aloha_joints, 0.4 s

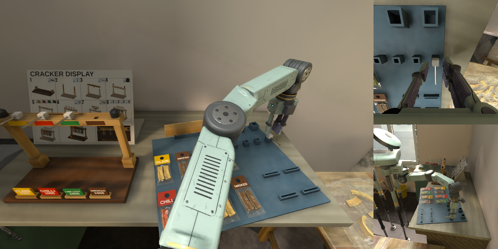R joints 32 106 95 44 76 98 -69, 616 -553 79, 0 0 -100, -13 -99 0, 32. Torso joints 607. Base. Head -20 36. Camera 238 -30 492, 76 -28 -59, -34 -94 0
[0.565, 1.852, 1.650, 0.761, 1.318, 1.716, -1.207, 0.27, 0.607, 0.000, 0.000, 0.000, -0.349, 0.628]

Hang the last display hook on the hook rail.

[0.549, 1.822, 1.661, 0.801, 1.331, 1.682, -1.217, 0.27, 0.607, 0.000, 0.000, 0.000, -0.352, 0.628]
